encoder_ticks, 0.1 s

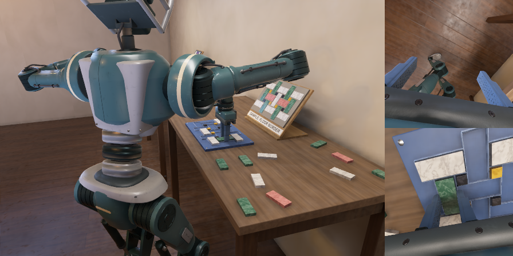R joints 101 44 -119 120 -94 68 -60, 377 -170 31, 1 0 -100, 70 71 0, 29. L joints 131 99 -118 127 -87 104 -90, 293 411 152, 0 0 -100, 86 -50 0, 110. Torso joints 400. Base. Camera -614 -585 485, 81 47 -36, 49 -87 -3
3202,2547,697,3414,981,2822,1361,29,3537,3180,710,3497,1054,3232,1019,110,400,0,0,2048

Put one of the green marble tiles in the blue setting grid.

3201,2547,697,3414,980,2823,1367,44,3536,3180,710,3497,1054,3231,1019,110,400,0,0,2048
